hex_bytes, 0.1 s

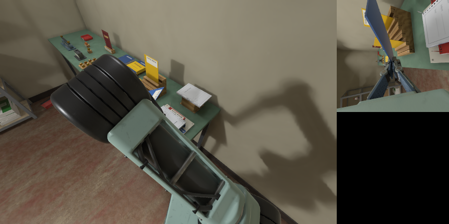R -180 553 513, -27 35 89, 46 86 -20, 1. Base. Head 16 50. Camera 758, 0 77 64, 100 0 0

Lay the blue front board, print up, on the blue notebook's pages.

83A86C7D982D8838B0FFF800800800800800
